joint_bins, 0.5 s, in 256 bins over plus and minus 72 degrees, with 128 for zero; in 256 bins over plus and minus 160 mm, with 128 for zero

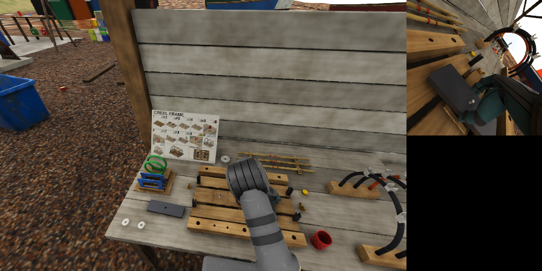R joints -29 56 -30 100 -20 37 110, 469 -84 51, -8 -1 -100, 7 -100 0, 48, tips 13 10 105, 21 70 105, 6 71 105. Torso joints 571. Base. Camera 24 170 813, 75 10 -65, 13 -99 0

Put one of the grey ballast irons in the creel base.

128 126 128 129 128 129 127 103 129 128 127 128 128 128 128 128 128 128 128 128 128
